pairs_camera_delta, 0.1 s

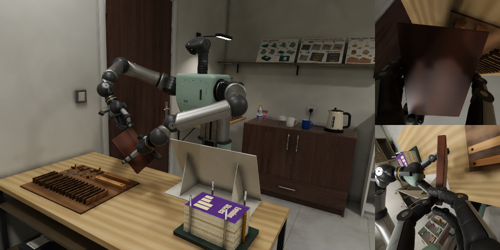R -291 9 1302, 56 81 -18, -52 51 68, 10, tips 0 -12 145, 23 -9 140, 0 16 148, -23 -6 141. L -249 129 1280, -56 35 75, -55 52 -65, 126, tips 0 79 144, 23 -71 147, 0 -77 146, -23 -76 146. Base. Camera 592, 4 -98 -21

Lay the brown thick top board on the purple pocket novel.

R: position x=+0 y=-1 z=+0 rotation rx=-0.2 ry=+0.0 rz=-0.1 grip=-10 thumb thumb_x=+0 thumb_y=+20 thumb_z=-10 index index_x=+0 index_y=+1 index_z=+0 middle middle_x=+0 middle_y=-30 middle_z=-15 ring ring_x=+0 ring_y=+0 ring_z=+0 | L: position x=+0 y=+0 z=+0 grip=-42 thumb thumb_x=+0 thumb_y=-37 thumb_z=+9 index index_x=+0 index_y=+17 index_z=+5 middle middle_x=+0 middle_y=+21 middle_z=+6 ring ring_x=+0 ring_y=+20 ring_z=+6 | base forward=+0 left=+0 turn_left=+0.0
